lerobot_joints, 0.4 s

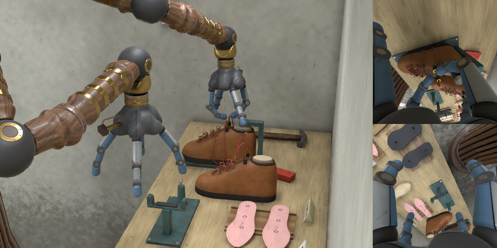R joints 73 61 -103 134 60 -101 -29, 467 -260 1074, 0 0 -100, 0 100 0, 195, tips 0 -110 179, 109 0 179, 0 109 179, -109 0 179. L joints -25 79 113 77 -75 -72 136, 754 323 966, 5 -17 -98, 97 26 1, 13, tips 0 16 163, 142 0 161, 0 -16 163, -141 0 162. Torso joints 547. Base. Camera 549 -1652 1790, 3 92 -39, 100 -3 -1
{"right_j1.pos": 73.0, "right_j2.pos": 61.2, "right_j3.pos": -103.0, "right_j4.pos": 133.6, "right_j5.pos": 60.3, "right_j6.pos": -100.8, "right_j7.pos": -28.9, "right_grip.pos": 100, "right_thumb_x.pos": 0.0, "right_thumb_y.pos": -109.6, "right_thumb_z.pos": 178.9, "right_index_x.pos": 109.4, "right_index_y.pos": 0.0, "right_index_z.pos": 179.0, "right_middle_x.pos": 0.0, "right_middle_y.pos": 109.4, "right_middle_z.pos": 179.0, "right_ring_x.pos": -109.4, "right_ring_y.pos": 0.0, "right_ring_z.pos": 179.0, "left_j1.pos": -25.5, "left_j2.pos": 79.2, "left_j3.pos": 113.4, "left_j4.pos": 77.5, "left_j5.pos": -75.2, "left_j6.pos": -71.7, "left_j7.pos": 136.0, "left_grip.pos": 7, "left_thumb_x.pos": 0.0, "left_thumb_y.pos": 16.1, "left_thumb_z.pos": 163.2, "left_index_x.pos": 142.2, "left_index_y.pos": -0.1, "left_index_z.pos": 161.1, "left_middle_x.pos": 0.1, "left_middle_y.pos": -16.2, "left_middle_z.pos": 163.2, "left_ring_x.pos": -140.8, "left_ring_y.pos": 0.0, "left_ring_z.pos": 162.1, "t1.pos": 546.6, "forward.pos": 0.0, "left.pos": 0.0, "turn_left.pos": 0.0}

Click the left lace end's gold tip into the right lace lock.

{"right_j1.pos": 73.0, "right_j2.pos": 61.2, "right_j3.pos": -103.0, "right_j4.pos": 133.6, "right_j5.pos": 60.3, "right_j6.pos": -100.8, "right_j7.pos": -28.9, "right_grip.pos": 100, "right_thumb_x.pos": 0.0, "right_thumb_y.pos": -109.6, "right_thumb_z.pos": 178.9, "right_index_x.pos": 109.4, "right_index_y.pos": 0.0, "right_index_z.pos": 179.0, "right_middle_x.pos": 0.0, "right_middle_y.pos": 109.4, "right_middle_z.pos": 179.0, "right_ring_x.pos": -109.4, "right_ring_y.pos": 0.0, "right_ring_z.pos": 179.0, "left_j1.pos": -26.1, "left_j2.pos": 81.1, "left_j3.pos": 111.7, "left_j4.pos": 80.4, "left_j5.pos": -76.1, "left_j6.pos": -74.1, "left_j7.pos": 134.5, "left_grip.pos": 7, "left_thumb_x.pos": 0.0, "left_thumb_y.pos": 16.2, "left_thumb_z.pos": 163.2, "left_index_x.pos": 146.2, "left_index_y.pos": -0.1, "left_index_z.pos": 157.1, "left_middle_x.pos": 0.0, "left_middle_y.pos": -16.6, "left_middle_z.pos": 163.2, "left_ring_x.pos": -145.6, "left_ring_y.pos": 0.0, "left_ring_z.pos": 157.8, "t1.pos": 546.6, "forward.pos": 0.0, "left.pos": 0.0, "turn_left.pos": 0.0}
